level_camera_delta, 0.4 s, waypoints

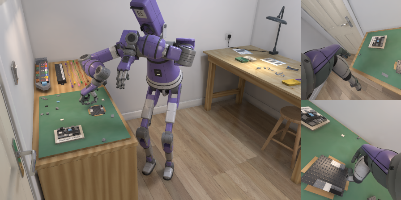R -380 730 1365, 0 100 0, -96 0 -29, 11, tips 17 29 106, 17 66 108, 6 44 74, -10 40 66. L -143 515 1218, 0 100 0, 32 0 95, 96, tips 15 12 123, 21 -106 124, 4 -106 125, -13 -107 122. Base. Camera 766, 0 46 89, 100 0 0

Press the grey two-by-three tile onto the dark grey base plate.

R424495558500530500501t500500500i500500500m500500500r500500500 L500500500 B500500500
